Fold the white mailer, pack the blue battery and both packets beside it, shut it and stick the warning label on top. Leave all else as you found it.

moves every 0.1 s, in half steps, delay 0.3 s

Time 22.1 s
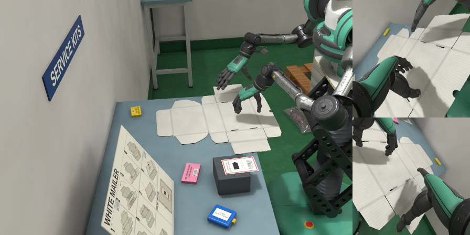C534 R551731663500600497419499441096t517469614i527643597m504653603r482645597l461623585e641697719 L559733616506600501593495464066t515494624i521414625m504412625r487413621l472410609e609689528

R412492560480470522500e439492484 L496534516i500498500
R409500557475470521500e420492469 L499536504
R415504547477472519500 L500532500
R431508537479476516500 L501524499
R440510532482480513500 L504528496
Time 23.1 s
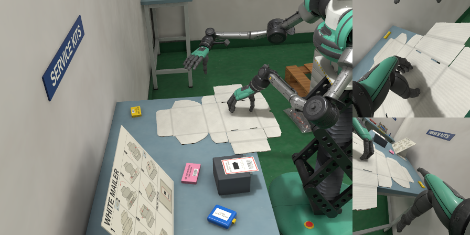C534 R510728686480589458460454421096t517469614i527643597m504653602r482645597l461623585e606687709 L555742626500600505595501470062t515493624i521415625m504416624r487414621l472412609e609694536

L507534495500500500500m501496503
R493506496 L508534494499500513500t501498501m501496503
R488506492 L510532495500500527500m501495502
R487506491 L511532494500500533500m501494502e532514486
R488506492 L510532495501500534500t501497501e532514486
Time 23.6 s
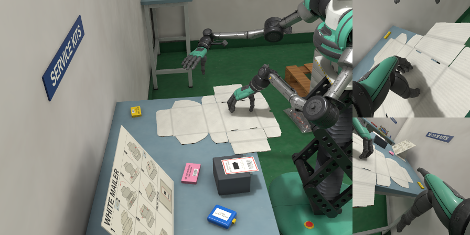C534 R509728687479588458461453421096t517469614i527643597m504653602r482645597l461623585e604685708 L555741626499600505595503470062t515493624i521415625m504417625r487414621l472412609e610694535

R486506492 L507532495501500534500
R484508491 L507532495501500534500m502494502
R486508492 L504532496498500534500t502499501
R486508492 L501532496498500534500
R486508492 L498532496500500535500t502501501
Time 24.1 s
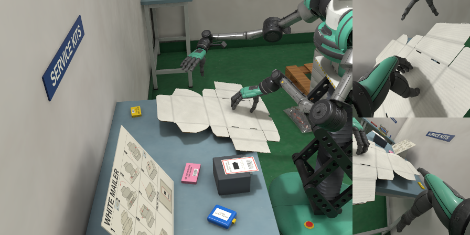C534 R507729685479588458461453421096t517469614i527643597m504653602r482645597l461623585e602684706 L557740626472596506591528470061t514491624i521415625m504415625r487414621l472412609e615696533

R486508492 L496530496501502531500t502502501m501497501
L491530497499502518500
Lt502504500
Lt503505500m501499501
R493506502 L484528496500500500500t503506500
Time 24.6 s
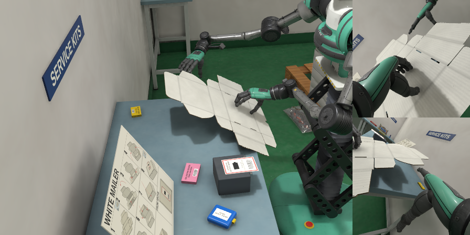C534 R505730682479588458461453421096t517469614i527643597m504653602r482645597l461623585e599682704 L559740626443582506578556470060t514488625i521415625m504412626r487414621l472412609e623700533

Lm502500500
Lt504506500
R494504500 Lt504507500
Lm501500501
R492502476500496500500 Lt504507500m501501501
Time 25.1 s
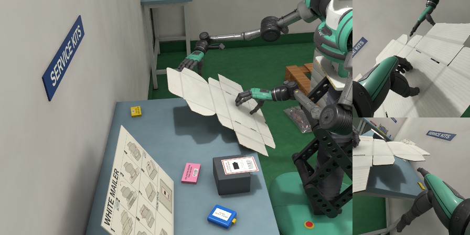C534 R505730682479588458461453421096t517469614i527643597m504653602r482645597l461623585e598682704 L559740626442581506577557471060t514489625i521415625m504413625r487414621l472412609e623701533

R486498438500490500500 Lt504508500
R483496410499486499500
R482494402499488499500
R489492424501490499500 L484528496500500492500t505508500
R496486458504490498500 L481528496499500477500m501501502e484492499
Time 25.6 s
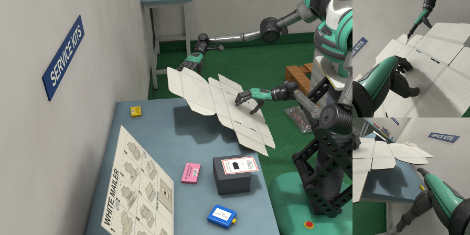C534 R504729670481588456466452419096t517469614i527643597m504653602r482645597l461623585e596682699 L559740626442581506577557471061t514490624i521415625m504414625r487414621l472412609e623701533

R498492487504492498500 L480530495499500469500t505508500e477488498
R499502499504496498500 L480532495499500463500
R499510504507494495500i501500500 L481534496498500458500
R502510507510490495500 L484536496500500456500t505507501
R506508508514488497500i501501499 L487538496500500456500m501499503
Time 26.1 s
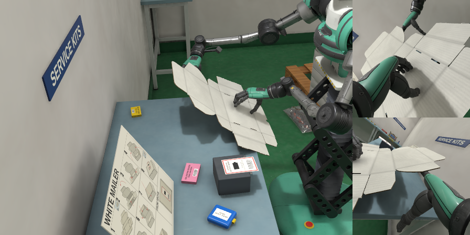C534 R504727660486590458472455415096t517469614i527643597m504653602r482645597l461623585e594682695 L557740626457590506586542470062t514492624i521415625m504415624r487414621l472412609e619698533

R512510508515488495500i501502498 L491538495498500458500m501498503
R519502506517480497500 L494540495499500460500m501496503
R527490503518468498500 L498540496500500465500t505504500
R540478501518468498500 L503538494499500475500t501499500i500502500m500497501
R554474498518478498500i502500500 Lt501492500i500504500m500498501e497498500
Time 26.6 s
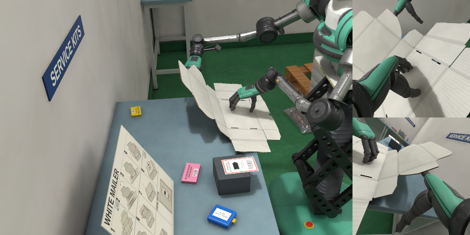C534 R507729662494594468481467407096t517469614i527644596m504653602r482645597l461623585e592679695 L555741626490599505595511470063t515494625i521415625m505418624r487414621l472412609e611695535

R568474495517488499500i502499500 Lt500488500i500506500m500500501
R578480493518492498500i502501498e560538553 Lt501489500i500504500m500500501
R586488490520492499500e560530553 L507534495t501492500i500502500m500500501
R568496489517492499500i501501498 Lt501494500m500500501
R531498493i501499500 L505534494500500497500t501496500i500499500
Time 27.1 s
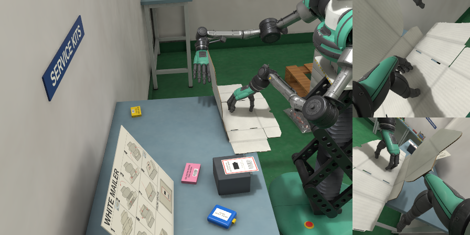C534 R523723662499599484498484401096t517469614i527643597m504653602r482645597l461623585e601685704 L555741626500600505595502470061t514493624i521418625m504416624r487414621l472412609e609694536

Ri501498503 Lt501497500m500500501
Ri501498504 Lt501498500i500499500
Ri501495506
R497502500i502497504 Lt501498501m500499502
R472502504496502499500 Lt501499501i500498501
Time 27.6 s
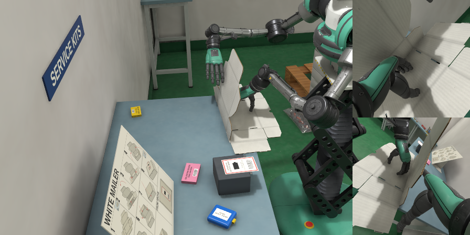C534 R532722661500600491501491400096t517469614i526644597m504653602r482645597l461623585e607688709 L555742626500600506595501470061t514493624i521418625m504416624r487414621l472412609e609694536

R430502511489506500500i503500499
R407504512485510502500i503504494 Li500499500
R406510511485516502500i502505493
R414518505485524502500i500506493
R425524501486532503500i499505493 L505534494
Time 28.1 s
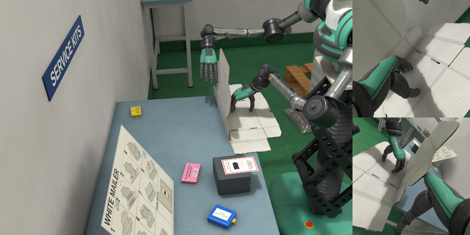C534 R521722662500599484497484401096t517469614i528641600m504653602r482645597l461623585e600684704 L555741626500600506595502470061t514492624i521417626m504416624r487414621l472412609e609694536

R431530498489538503500i498503497
R433532498490540505500i498503496
R449524496492530503500i498505492
R473512500497516503500
Ri500504493
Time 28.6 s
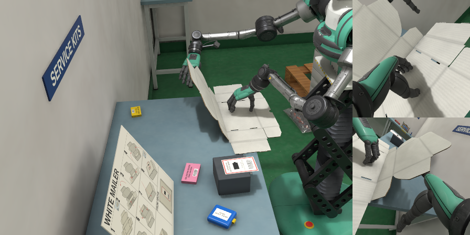C534 R504728662493596474473473408096t517469614i527646594m504653602r482645597l461623585e592678696 L555741626500600505595501470062t514493624i521416625m504416624r487414621l472412609e609694536

Ri501504493
Ri502501499
Ri503499501
R494502500i503497503
R493504502i502494507
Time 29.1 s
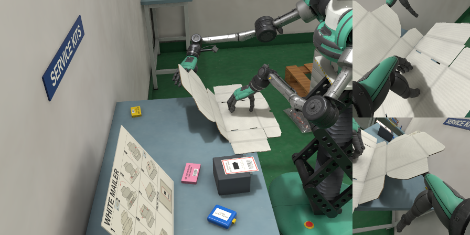C534 R499730662489596473464471411096t517469614i527650588m504653602r482645597l461623585e591678694 L555741626500600505595501470062t514493624i521416625m504416624r487414621l472412609e609694536

Ri499493508
R496502499i498496505
Ri497499502
Ri497499503
Ri496497504 L505530494
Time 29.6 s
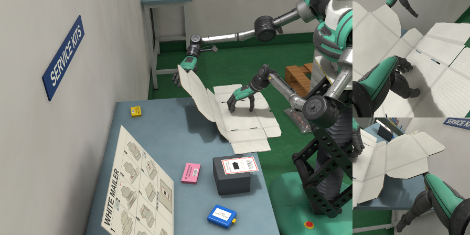C534 R498730662489596473464471411096t517469614i529643596m504653602r482645597l461623585e590677693 L555741626500600505595501470062t514493624i521416625m504416624r487414621l472412609e609694536

Ri497498503 L505514488t501500500i500499500m500498501
Ri500500499 L502496477t501501500i500497500m500496501r500498500l500498500
Ri502503497 L497484453504500498500t500503500i500496500m500497501l500498499
R500500500i503503496 L492476430m500497501r500498500
Ri502504494 L488480404507502498500
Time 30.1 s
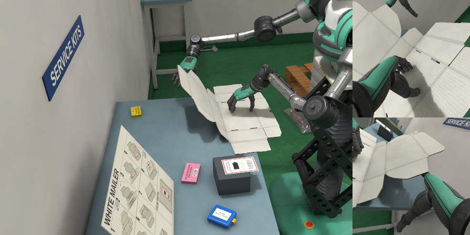C534 R498730662489596473464471411096t517469614i524642599m504653602r482645597l461623585e590677693 L555741624501600505595500470063t515492624i521415625m504414625r487413621l472411609e609693534

Ri502505493 L487490387508502497500e539444405
Ri502505493 L486496380508502497500e545436405
Ri502505493 L483494378508502500500e548432416
Ri501505493 L484496379507502498500e548430427
Ri500505493 L484496379508502497500
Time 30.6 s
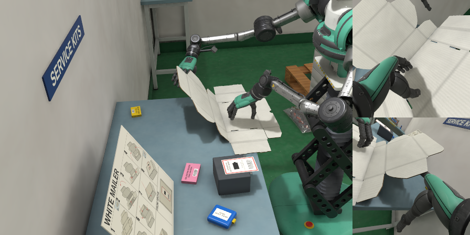C534 R498730662489596473464471411096t517469614i527644596m504653602r482645597l461623585e590677693 L552737599503599511595501469068t515494624i521412625m504411626r487412621l473413610e618681512

Ri500505492 L483498383508500497500
Ri499502496 L486502392507500498500
Ri499500500 L490510414506502500500
Ri499499501 L492522438504502498500
Ri500499501 L496532466
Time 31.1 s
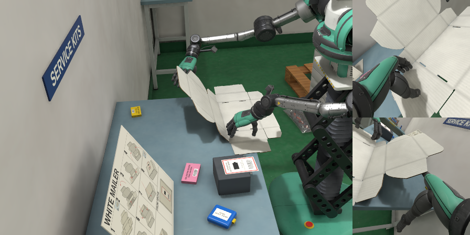C534 R498730662489596473464471411096t517469614i528650588m504653602r482645597l461623585e590677693 L548737568504598518594502467068t515494624i521412625m504411626r487412621l473413610e630664497

L498536487
L501534499
Ri502505493 L506540500
L507542498m499497501
Ri502505493
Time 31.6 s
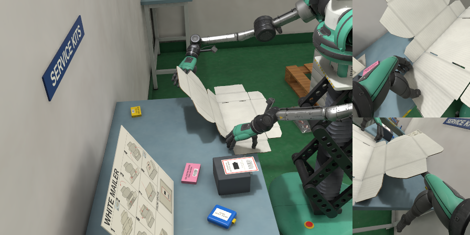C534 R498730662489596473464471411096t517469614i527646594m504653602r482645597l461623585e590677693 L546741560503598521594504466068t515496624i521412625m505414624r487412621l473413610e631663497

Ri501504494 Lt500498501m499495502
Ri499498503 Lt500497501
R497498497500498500500i498494508 Lm498494503
R508480491501486499500i498494509 L510536498t500496501m498493503
R519458488504472498500 L508534497t500496501m498492503
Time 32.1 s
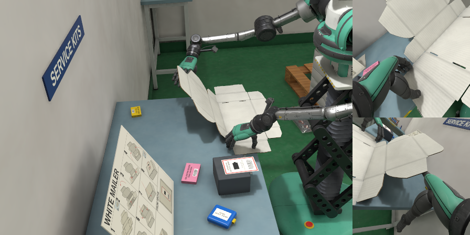C534 R498730662489596473464471411096t517469614i528651587m504653602r482645597l461623585e590677693 L546741560504598520594503466069t515497624i521412625m505415624r487412621l473413610e630663497

R522444488507466498500i500504495 L508532497t500496501m498492503
R521440492510466498500i501505493 Lm498491503
R524440492510468498500i501505493
R528444488510468498500i502504493 Lt500496500m498491502
R537454477510472498500i502503494
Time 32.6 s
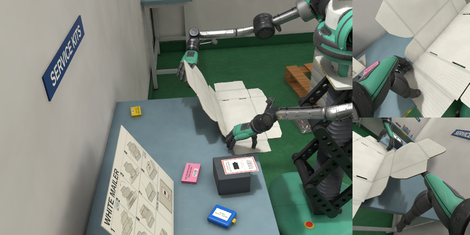C534 R504719660495597475485475404096t517469614i527647593m504653602r482645597l461623585e588673693 L546741560504598520594503466067t515495625i521412625m504414625r487412621l473413610e631663497

R550462467511478497500i502502496 Lm497490502
R562476459513484498500
R571488456514490499500i500502496e538542530 Lm497490502
R575502460514496499500i499502496 Lm497489502
R575514469515502498500 Lt501497500
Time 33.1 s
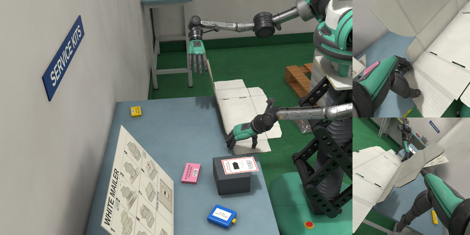C534 R517707654500599485507485401096t517469614i528649589m504653602r482645597l461623585e591676697 L546741560503598520594504466067t515495624i521412625m504413625r487412621l473413610e631663497

R574532479517508499500i499502497
R570544486517512499500i501502497 Lm498488502
R563558493520514499500i503501498
R558566496521514498500i505497504
R551574498524512498500i505493510 Lt502497501m498488502
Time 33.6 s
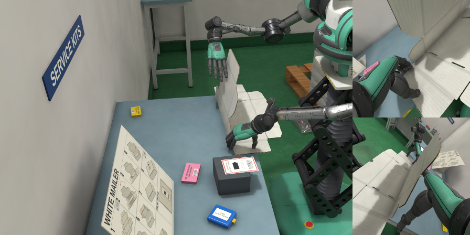C534 R538712648499600500503500400096t517469614i525651587m504653602r482645597l461623585e605687706 L546741560503598520594504466067t514495624i521412625m504413625r487412621l473413610e631663497

R544572500523510499500i504487516
R525546499515506498500i502487515 Lm498487502
R506518500i498486514
Ri495487512 L504534498501498496500
Ri492489510
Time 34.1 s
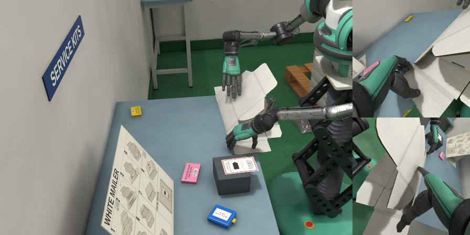C534 R552728649501598518493518402096t517469614i530643597m504653602r482645597l461623585e615693711 L546741560503598520594504466067t515494624i521412625m504412625r487412621l473413610e631663497

Ri493496504 L503534500t501498501m499496500
Ri496503497 Lm501506499
Ri502508492 Lm501508499
Ri509511487 Lm501509499
Ri515511485 Lt500496500m501507499
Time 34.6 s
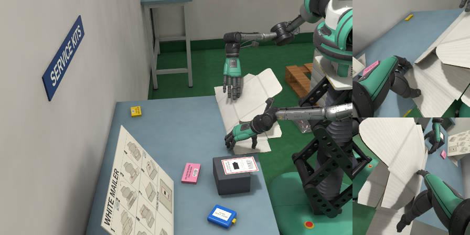C534 R552728649501598518493518402096t517469614i521636604m504653602r482645597l461623585e615693711 L546741560505598520594502467073t516495625i521412625m503403626r487412621l473413610e631663497

Ri515508487 Lm501505499
Ri514502495 Lt500498500i500501500m500502500
Ri505494508 Lt500492500i500505500m500503500r500506500l500503499
Ri496491514 Lt500487500i500506500m500504500r500501500l500502500
Ri485489515 Lt500490500i500503500m500503500r500499500l500496499
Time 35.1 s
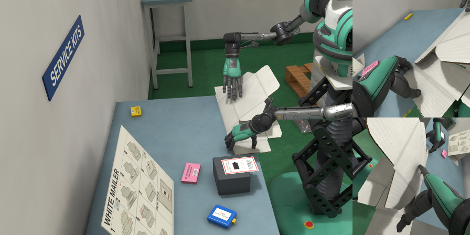C534 R551728649502598519493519402096t517469614i536651584m504653602r482645597l461623585e615693711 L546741560506598520594501467069t516496624i521412625m504411625r487412621l473413610e630663497

Ri485488514 Lt499493500i500502500r500504500l499502500
Ri485489511 Lt499495500i501500500
Ri490490508 Lt499496501i500499500l500505500
Ri497496503 Lt499497501m500503500
Ri509504496
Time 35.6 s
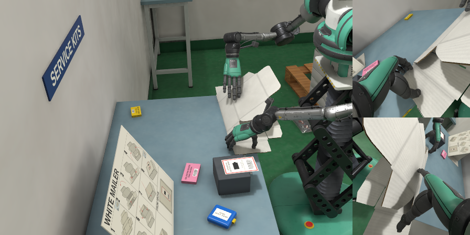C534 R552728649501598518493518402096t517469614i522640600m504653602r482645597l461623585e615692711 L546741560506598520594501467066t516495624i521417625m504410625r487415622l473414610e630663497

R494496497500498500500i515512487 Lt499498500i500499500
R474472495492496500500i515512486 Lt499497500i500497500m500501500r500493500l500497500
R452446496485492502500i515510485 Li501500500m500503500r500502500l500496500
R439434495480490501500i513503494 Li500501500l500502500
R436434495479486499500i506497504
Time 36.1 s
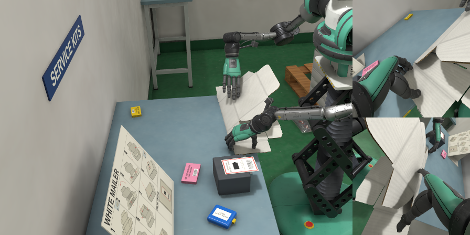C534 R550726649501599516494516401096t517469614i528645593m504653602r482645597l461623585e614692710 L546741560506598520594501467068t516496624i521415625m504411625r487418621l473416609e630663497

R431440498479486499500i496496507
R425450501482486499500i486495509
R420462507483488501500i488495508
R416474514484490499500i494497504
R417494524484500499500i500499501
